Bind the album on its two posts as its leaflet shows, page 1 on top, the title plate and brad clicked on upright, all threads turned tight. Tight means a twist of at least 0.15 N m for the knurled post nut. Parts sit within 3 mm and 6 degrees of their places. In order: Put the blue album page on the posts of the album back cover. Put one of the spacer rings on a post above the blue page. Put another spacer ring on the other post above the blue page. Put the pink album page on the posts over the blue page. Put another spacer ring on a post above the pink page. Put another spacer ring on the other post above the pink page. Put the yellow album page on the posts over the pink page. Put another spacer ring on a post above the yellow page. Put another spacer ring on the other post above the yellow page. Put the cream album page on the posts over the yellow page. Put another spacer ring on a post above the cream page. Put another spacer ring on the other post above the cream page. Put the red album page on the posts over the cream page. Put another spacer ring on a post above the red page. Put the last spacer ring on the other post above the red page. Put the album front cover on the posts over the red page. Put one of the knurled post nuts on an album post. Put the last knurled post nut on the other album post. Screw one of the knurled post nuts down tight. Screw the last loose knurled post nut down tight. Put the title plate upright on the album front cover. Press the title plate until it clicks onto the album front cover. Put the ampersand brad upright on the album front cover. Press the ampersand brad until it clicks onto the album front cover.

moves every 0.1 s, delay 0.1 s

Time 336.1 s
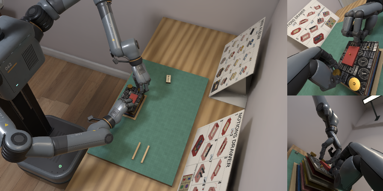C554 R486777443553559561539419544000t523544580i523537618m506544575r487541566e394722360 L498776465500600500449500586014t518468622i525435624m506439624r486457556e441684550

Ri501508505 L501501502501523500500t503472488i499517494m500512494
Ri501507504 L501501502501527500500t503468485i498519493m500514493
L501501502501530501500t503465483i498521492m500515493
L501501502500531501500t503464482m500516492
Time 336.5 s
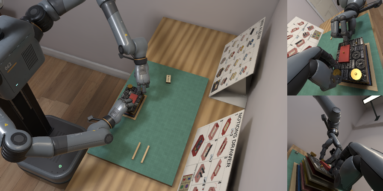C554 R486777443553559561539419544000t523544580i523537618m506544575r487541566e394722360 L498776464501600501485500599014t518468622i525435624m506439624r486457556e443689549

L501501502500531501500
Ri501507504 L500501502500531501500
L500501502500531501500t503465483
L500501502501531500500t502472488i499517494m500512495
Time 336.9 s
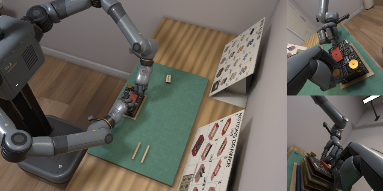C554 R486777443553559561539419544000t523544580i523537618m506544575r487541566e394722360 L498776464500600500525500597014t518467622i525435624m506439624r486457556e448698545

L500501502501531500500t502471487i499518493m500513494e512508473
L500501502501531500500t503467484i498520492m500515493
L500501502501531500500t504464483i498521492m500516492
L500501503501531501500t504464482
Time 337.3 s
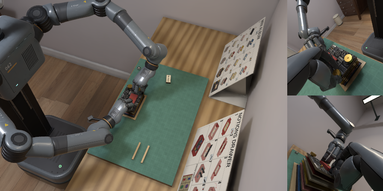C554 R486777443553559561539419544000t523544580i523537618m506544575r487541566e394722360 L498776464500600500571500570014t518468623i525436624m506439624r486457556e453703534

L500501503501531501500
L500501502501531500500e506506470
L500501502501531500500e505502471
Re502501503 L500501503501531500500e502499472
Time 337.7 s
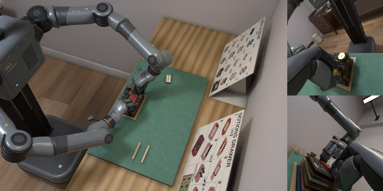C554 R486777443553559561539419544000t523544580i523537618m506544575r487541566e394722360 L498776464500600499595501531014t518468623i525436624m506439624r486457556e456707521

L500501503501531499500
L500501503501531499500
L500501503501531500500
L500501503501531500500e500498485
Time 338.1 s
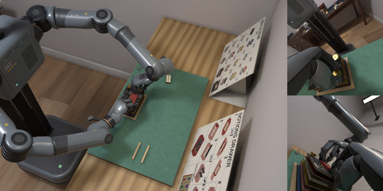C554 R486777443553559561539419544000t523544580i523537618m506544575r487541566e395722360 L498776464500600499599500485013t519468623i525436624m506440623r486457556e456707511

L500500503501531499500
L501500503501532499500t501464482m500513493
L501500503500528500500
L501500503500516500500
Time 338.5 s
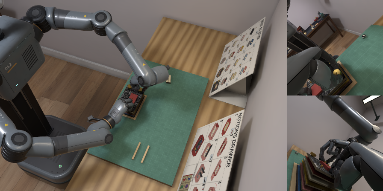C554 R486777443553559561539419544000t523544580i523537618m506544575r487541566e394722360 L498776464499600500581500442013t521468623i525436624m506441623r486457556e456707506

hold
Ri501508504
Lt498464482m500512494
L501500502500500500500
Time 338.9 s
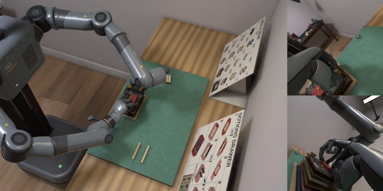C554 R486777443553559561539419544000t523544580i523537618m506544575r487541566e394722360 L498776464499600500576501435013t521468623i525436624m506441623r486457556e456707506

hold
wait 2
Lt499472488i499516494m500510495
Lt499490497i500505498m500504498
Lt500501500i500499500m500499500
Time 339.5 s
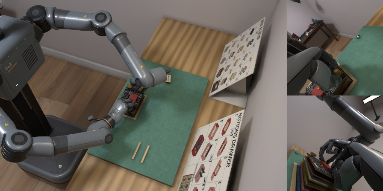C554 R486777443553559561539419544000t523544580i523537618m506544575r487541566e394722360 L498776464498600500576501435013t518468623i525436624m506440624r486457556e456707505

Lt500501500i500499500
Lt500501500i500499500m500498500
Lt500501499i500498500m500497500
L501501501t500505499i501495500m500493500r500501502
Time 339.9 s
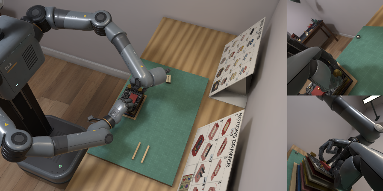C554 R486777443553559561539419544000t523544580i523537618m506544575r487541566e395722360 L498776464499600500576501435019t519471623i525434624m506438624r486457556e456707505

Lt499505500m500492500r500501505
Lt498504501i500498501m500495501r500501505
Li500501500r500501506
L501501502500498500500t499500501r500501505
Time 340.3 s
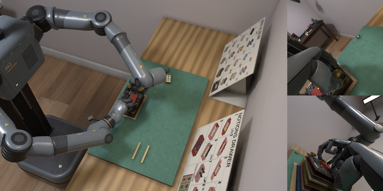C554 R486777443553559561539419544000t523544580i523537618m506544575r487541566e395722360 L498776464499600500576501435030t517476623i526430625m506430624r487459561e456707505

L501501503500486499500r500501504
Ri501508504 L502501503500472499500
L502500503500462500500r500500501
L501500502500455500500r500500501e501499516
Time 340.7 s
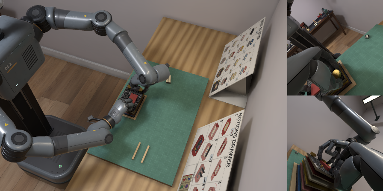C554 R486777443553559561539419544000t523544580i523537618m506544575r487541566e395722360 L498776464500600500592500460029t517476624i526431624m506430625r487460566e456708507

L500501502500452500500
Ri501507504 L501501503499451500500e499494535
L501501503499452500500
L501500502499452500500
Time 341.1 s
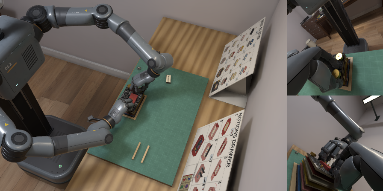C554 R486777443553559561539419544000t523544580i523537618m506544575r487541566e394722360 L498776465500600501595500531029t517476624i526431624m506430625r487460567e456707517

L501500502499451499500e488486549
L500500502499451499500
L500501501499452500500e483481540
L500501501499453500500
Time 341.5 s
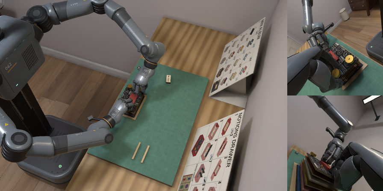C554 R486777443553559561539419544000t523544580i523536618m506544575r487541566e394722360 L498776465500600501548499588029t517476624i526431624m506430625r487460567e451701537

L500500501499456499500
L500500501500459499500
L500500500499465499500e488474509
L500500500499472499500
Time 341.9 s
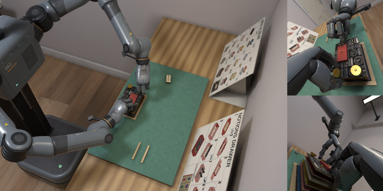C554 R486777443553559561539419544000t523544580i523536618m506544575r487541566e395722360 L498776465500600501485499599029t517476624i526431624m506430625r487460567e444693549

L500500500499476500500
L499501501499477500500e495491503
L499501501500477500500e496506509
L499502500500474500500e496518515
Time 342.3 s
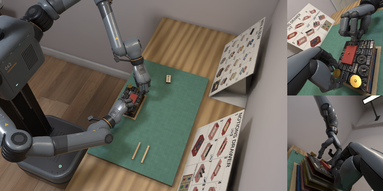C554 R486777443553559561539419544000t523544580i523537618m506544575r487541566e395722360 L497776465500600501450499587029t517476624i526431624m506430625r487460567e441684550

L501501501499473500500
L502500501499483499500
hold
L502500501500499500500
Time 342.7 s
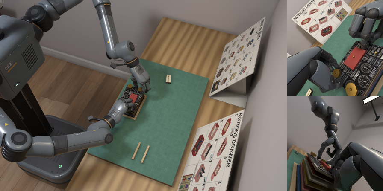C554 R486777443553559561539419544000t523544580i523537618m506544575r487541566e394722360 L497776464500600500427500568029t517476624i526431624m506430625r487460567e440691554

hold
hold
Lt500496500i500502501m500504500
Ri501508504 L500501501t500490500i499507501m500509500
Li499509500
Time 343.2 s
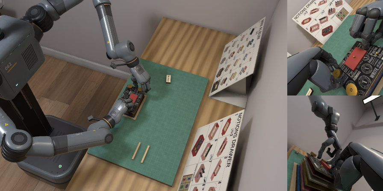C554 R486777443553559561539419544000t523544580i523537618m506544575r487541566e395722360 L498776464500600501426500568028t517475624i526431625m506431625r487460567e440691554

Lt501489497i500505498m500505498r500500499
Lt503478491i499511496m500509495r500500497
Lt505464482i499518492m500516491
L501500501499501500500t505464481i498520492m500517491r500500497
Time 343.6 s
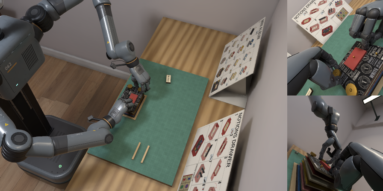C554 R486777443553559561539419544000t523544580i523537618m506544575r487541566e394722360 L497776464500600501426500568015t517468623i525435625m506437624r487460565e440691554

Ri501507504 L502499501499508500500t505463481i498522491m500518491r500500497
L502499501500516500500i498521492r500500497
L502499500500520500500r500500497
L501499501500520500500m500517492r500500497
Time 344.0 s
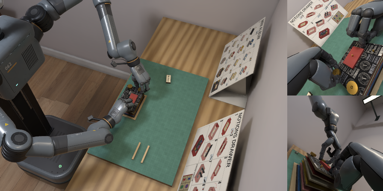C554 R486777443553559561539419544000t523544580i523536618m506544575r487541566e395722360 L497777465500600500435500576013t518466623i525435624m506438623r487460562e440689554

L501499501500520500500
L501499500500519500500t502464481i498522491r500499498
L501499500500512500500
L500499500
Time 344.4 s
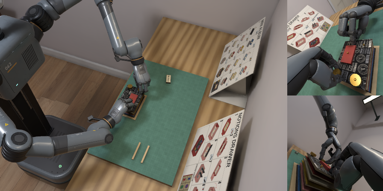C554 R486777443553559561539419544000t523544580i523536618m506544575r487541566e395722360 L498777465500600500460500591013t520467623i525435624m506439623r487460558e441686550

Lr500499499
hold
L500499500500502500500
L500500501500509500500
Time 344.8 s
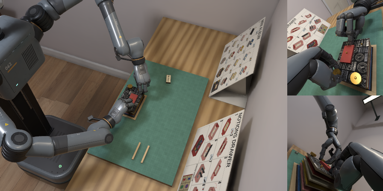C554 R486777443553559561539419544000t523544580i523536618m506544575r487541566e394722360 L498777465500600500463500593013t519467623i525435624m506439623r487458557e442687550

L501500501500517500500
Ri501508504 L501500501500521500500t500464481r500499499
L500500501500522500500
L500500501500523500500
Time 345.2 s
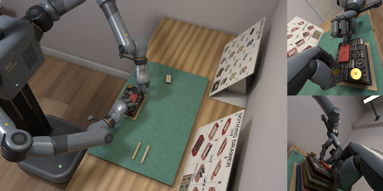C554 R486777443553559561539419544000t523544580i523536618m506544575r487541566e395722360 L498776465500600500483500599013t519467623i525435624m506439623r487458557e443691550

L500500501500523501500
L500500501500522501500e508508488
L500500501500521500500
L499500501500513500500
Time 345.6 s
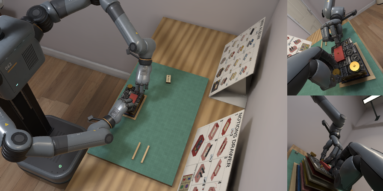C554 R486777443553559561539419544000t523544580i523536618m506544575r487541566e394722360 L498776465500600499516501599013t518466623i525435624m506438624r486457556e446696546

L499500501500505500500
Ri501507504
hold
L500500501501502500500
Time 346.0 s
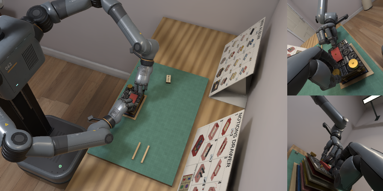C554 R486777443553559561539419544000t523544580i523536618m506544575r487541566e394722360 L498776465500600499527501596013t517467623i525435624m506438624r486457556e448698545

L500500501501509500500
L500500501500517500500
L500500502500521500500
L499500502501521500500
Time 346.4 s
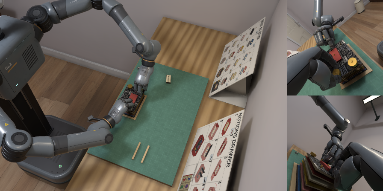C554 R486777443553559561539419544000t523544580i523536618m506544575r487541566e394722360 L498776465500600499540501592013t517467623i525435624m506438624r486457556e449700542

L499500502501517500500
L499500502501511501500
L499500502501508501500
L499500502501508500500
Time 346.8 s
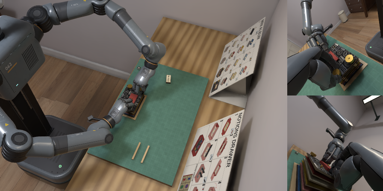C554 R486777443553559561539419544000t523544580i523536618m506544575r487541566e394722360 L498776464500600499560501580013t518467623i525436624m506438624r486457556e452703536

L499500502500509500500e502498492
L500500501500499500500e500501501
Le499500504
Lt500464481i498521492
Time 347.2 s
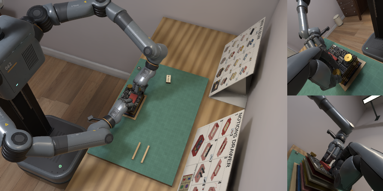C554 R486777443553559561539419544000t523544580i523536618m506544575r487541566e394722360 L498776464499600499565501576013t518467623i525436624m506438624r486457556e452703535

hold
hold
L500500502500505500500
Ri501508504 L500500502501510500500
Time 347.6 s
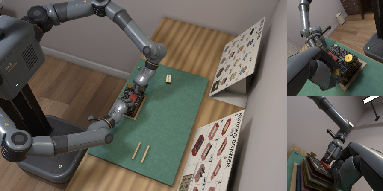C554 R486777443553559561539419544000t523544580i523536618m506544575r487541566e395722360 L498776464499600499563501577013t517467623i525436624m506438624r486457556e452703535

L499500502501512499500
L499500502501511499500
L499500502501510500500
L500500501500500500500
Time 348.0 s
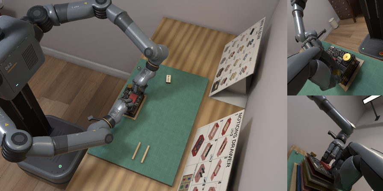C554 R486777443553559561539419544000t523544580i523536617m506544575r487541566e394722360 L498776464500600499574501567013t517467623i525436624m506438624r486457556e453705532

hold
hold
hold
Ri501507504
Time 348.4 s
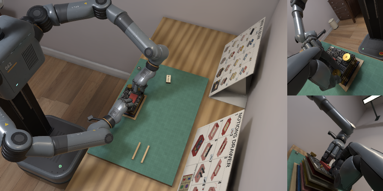C554 R486777443553559561539419544000t523544580i523536617m506544575r487541566e394722360 L498776464500600499574501568013t516467623i525436624m506438624r486457556e453705532

hold
L500500501501507500500
L499500502502516500500
L499500502502521500500
L500500501500499500500
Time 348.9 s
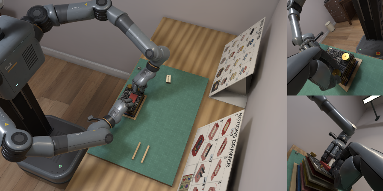C554 R486777443553559561539419544000t523544580i523536617m506544575r487541566e394722360 L498776464500600499581501559013t516467623i525436624m506438624r486457556e454706529

Lt503463481
Ri500506504
hold
hold
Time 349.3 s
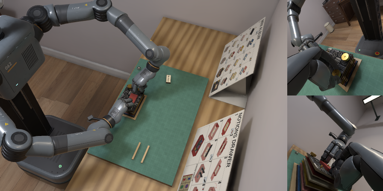C554 R486777443553559561539419544000t523544580i523536617m506544575r487541566e394722360 L498776464500600499580501560013t515467623i525437624m506438624r486457556e454706530

L500500501501510500500
Ri501507503 L499500502501519500500
Ri501508504 L499500502502522500500e505501479
L500500501500499500500
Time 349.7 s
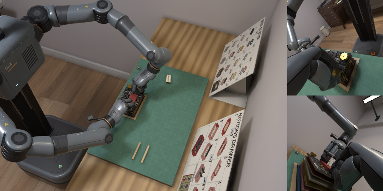C554 R486777443553559561539419544000t523543581i523536618m506544575r487541566e394722360 L498776464500600499587501549013t516467623i525436624m506438624r486457556e455707526

hold
hold
Ri501508504
Lt505463481
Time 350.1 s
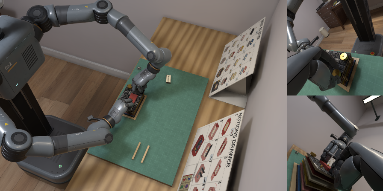C554 R486777443553559561539419544000t523544580i523536618m506544575r487541566e394722360 L498776464500600498586501550013t515467623i525437624m506438624r486457556e455707526

Ri501509504 L500500501
Ri501509505 L500500501500504500500
L500500501501508500500
L499500502502511500500
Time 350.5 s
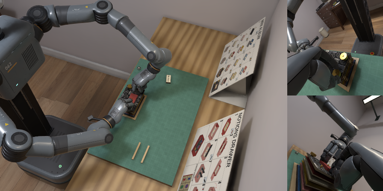C554 R486777443553559561539419544000t523544580i523536617m506544575r487541566e395722360 L498776464500600499587501550013t515467623i525437624m506438624r486457556e455707526

L499500502502512499500
L499500503501515499500
L499500503501519500500
L500500502500494500500
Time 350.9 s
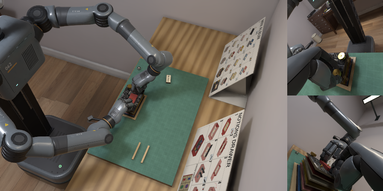C554 R486777443553559561539419544000t523544580i523537618m506544575r487541566e394722360 L498776464501600500595500533013t518468623i525436624m506439623r486457556e456708521

Ri501509504
Ri501509504 L500500502t502462480m500514493
hold
hold
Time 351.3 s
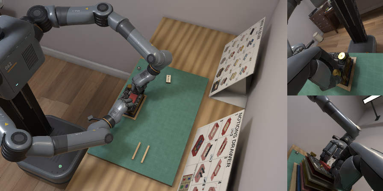C554 R486777443553559561539419545000t523544580i523536618m506544575r487541566e394722360 L498776464500600499592500538013t517468623i525437624m506439624r486457556e455709523

L500500502501505500500
L500500503501510501500
L499500503501511501500
L499500503501511500500e501496492
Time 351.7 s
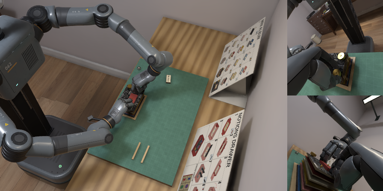C554 R486777443553559561539419544000t523544580i523537618m506544575r487541566e394722360 L499776464500600500595500532013t517468623i525436624m506439624r486457556e456709521

Ri501509505 L500500502500499500500
hold
L500500502500498500500
hold
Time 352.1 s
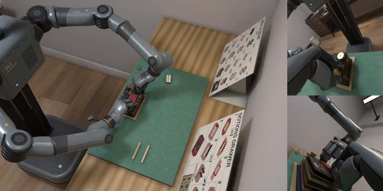C554 R486777443553559561539419544000t523544580i523537618m506544575r487541566e394722360 L499776464499600499595501530013t518468623i525436624m506439624r486457556e456709520

hold
L500500502500505500500t501462481
L499500503500510500500
L499500503501512500500
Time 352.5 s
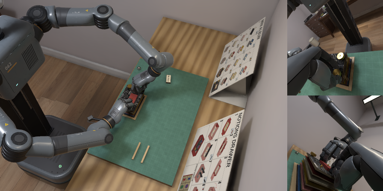C554 R486777443553559561539419544000t523544580i523537618m506544575r487541566e394722360 L499776464499600499597501526013t518468623i525436624m506439624r486457556e456709519

L499500504501512500500
L500500502500497500500
hold
hold
